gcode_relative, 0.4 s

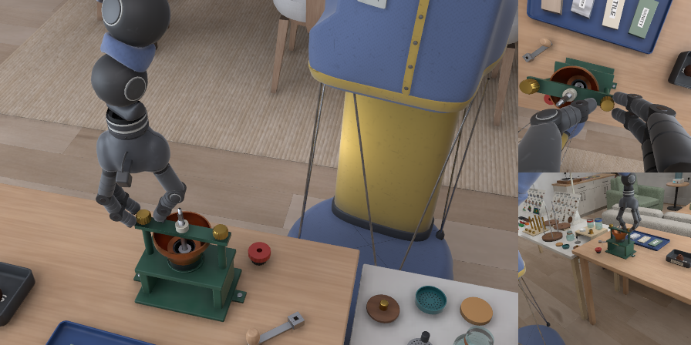R 750 -251 185, -1 0 -100, 34 -94 0, 25, tips 0 -25 176, 15 23 178, -15 23 178. Camera 1332 227 925, -68 -31 -67, -41 91 0

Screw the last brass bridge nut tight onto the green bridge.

G91 G1 X-0.2 Y-1.4 Z-1.7 A0.1 B-0.3 C17.4 S13.2
M100 (thumb) 0.0 3.8 0.0
M100 (index) 0.0 -4.4 0.1
M100 (middle) 0.0 -4.5 0.1
